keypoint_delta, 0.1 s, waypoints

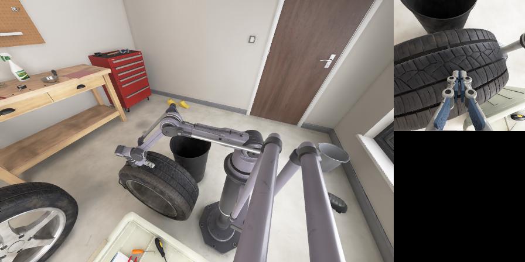R -296 721 512, 39 88 26, 72 -12 -68, 2. Camera 1396, 0 64 76, 100 0 0

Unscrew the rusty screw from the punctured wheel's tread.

R500494499490503506506501490
